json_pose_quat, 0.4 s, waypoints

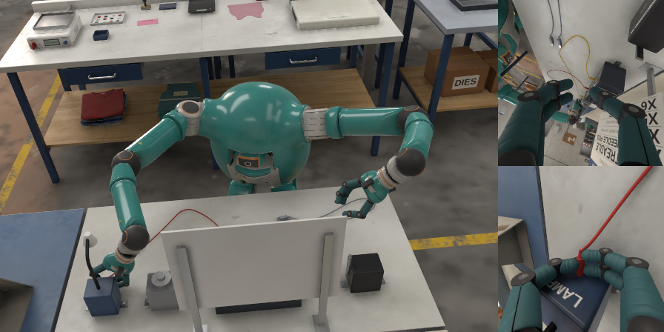R 694 -348 39, 13 -55 -83, -31 77 -56, 3, tips 0 -11 128, 12 9 131, -12 10 130. L 476 338 247, 0 -64 -76, 87 38 -32, 24, tips 0 21 145, 12 -20 146, -12 -20 146. Base. Camera 1460 305 1207, -75 -18 -64, -19 98 -5
{"right": {"position": [0.694, -0.348, 0.039], "rotation": [0.015, -0.169, 0.940, -0.295], "gripper": 0.003, "thumb": [0.000, -0.011, 0.128], "index": [0.012, 0.009, 0.131], "middle": [-0.012, 0.010, 0.130]}, "left": {"position": [0.476, 0.338, 0.247], "rotation": [0.171, 0.470, 0.813, -0.297], "gripper": 0.024, "thumb": [0.000, 0.021, 0.145], "index": [0.012, -0.020, 0.146], "middle": [-0.012, -0.020, 0.146]}, "base": [0.000, 0.000, 0.000]}

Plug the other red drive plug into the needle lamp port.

{"right": {"position": [0.694, -0.348, 0.038], "rotation": [0.014, -0.168, 0.941, -0.295], "gripper": 0.013, "thumb": [0.000, -0.018, 0.129], "index": [0.012, 0.018, 0.131], "middle": [-0.012, 0.018, 0.130]}, "left": {"gripper": 0.025, "index": [0.012, -0.020, 0.147], "middle": [-0.012, -0.020, 0.147]}}
